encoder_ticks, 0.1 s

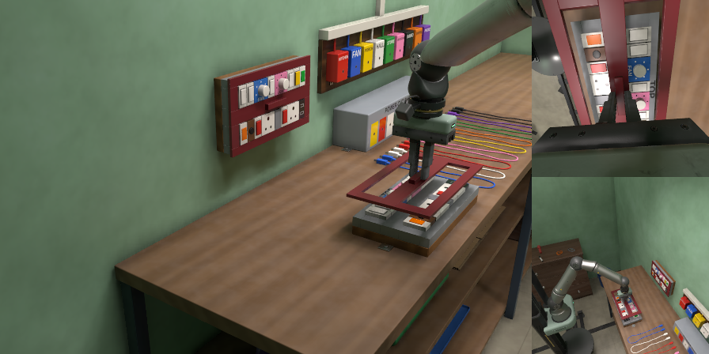R joints -9 34 -31 94 21 58 -118, 570 -120 112, -1 1 -100, 100 -1 -1, 13. Torso joints 434. Base. Camera 199 909 546, 55 -74 -39, -81 -59 -1
1943,2439,1695,3117,2283,2707,702,13,434,0,0,2048

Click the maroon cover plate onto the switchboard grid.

1972,2459,1704,3118,2292,2685,676,0,434,0,0,2048
